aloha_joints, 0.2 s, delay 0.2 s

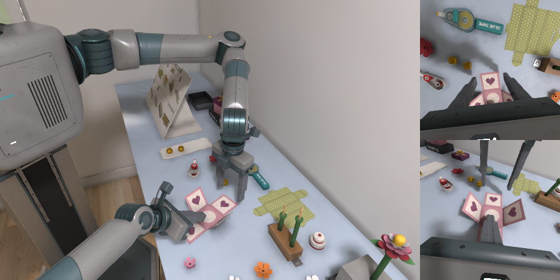R joints 61 16 -99 108 -145 36 -149, 474 201 18, 16 75 -64, 98 -21 0, 0. L joints 83 58 -104 117 -102 74 -41, 507 321 52, -1 0 -100, 98 -21 0, 78. Torso joints 734. Base. Camera 808 -216 688, -47 67 -58, 82 57 -1
[1.456, 1.012, -1.822, 2.037, -1.785, 1.290, -0.717, 0.61, 1.070, 0.282, -1.734, 1.879, -2.533, 0.634, -2.605, 0.00, 0.734, 0.000, 0.000, 0.000]

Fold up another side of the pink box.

[1.439, 1.012, -1.826, 2.026, -1.802, 1.276, -0.717, 0.61, 1.071, 0.279, -1.739, 1.873, -2.529, 0.636, -2.606, 0.00, 0.734, 0.000, 0.000, 0.000]
